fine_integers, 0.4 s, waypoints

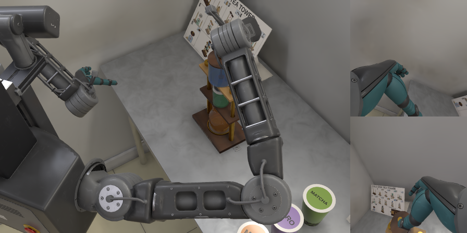R 552 -347 1286, 41 52 -75, 79 -61 1, 47, tips 15 4 124, 16 89 125, 6 44 74, -10 40 66. L 466 83 1068, 80 -16 -58, -20 -98 0, 96, tips 15 13 123, 21 -105 124, 4 -107 126, -12 -107 122. Base. Camera -275 -586 2010, 55 30 -78, 38 -92 -8
55193,-34721,128598,-24073,-11882,-9149,4708,1537,431,12438,1552,8920,12547,591,4358,7381,-994,3998,6582,46606,8293,106757,27019,-2801,13903,9600,1494,1269,12280,2118,-10531,12407,359,-10658,12560,-1236,-10694,12210,0,0,0

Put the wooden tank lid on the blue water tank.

done
